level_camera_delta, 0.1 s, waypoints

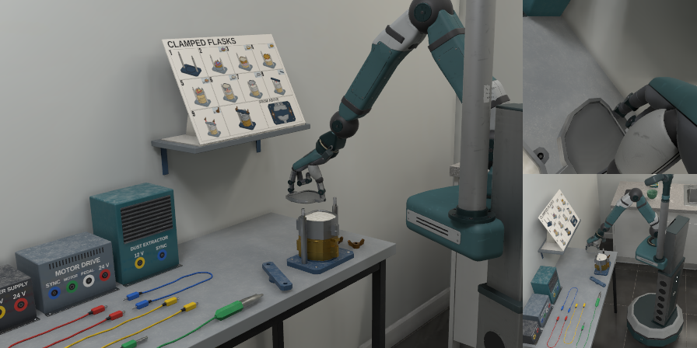R 109 456 1622, 2 100 6, -84 -2 55, 59, tips 16 -4 125, 16 96 126, 6 45 63. Base. Camera 615, -1 23 97, 100 4 0

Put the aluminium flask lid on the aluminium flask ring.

R513478428499490500486t502544498i502457497m500500501 B501500501
